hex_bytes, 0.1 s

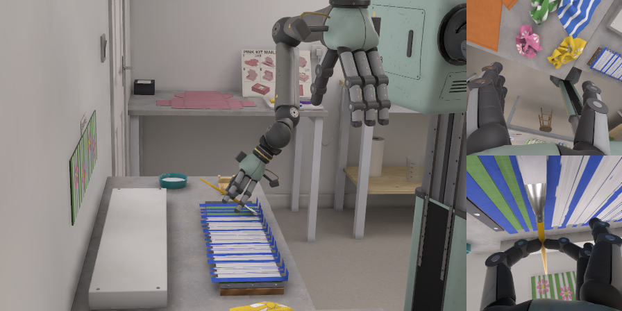R 5 644 1817, -61 78 -15, 15 -7 -99, 2, tips 0 -13 129, 23 78 145, 0 7 130, -23 77 145. L 171 192 973, 0 100 0, -40 0 92, 126, tips 0 76 145, 23 -74 147, 0 -74 147, -23 -74 147. Base. Camera 720, 1 27 96, 100 -3 0

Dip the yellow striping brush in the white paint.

7897FB862800800800FFF800800800800800800800800800800800800800800800800800800000800800800800800800800800800800800800800800800
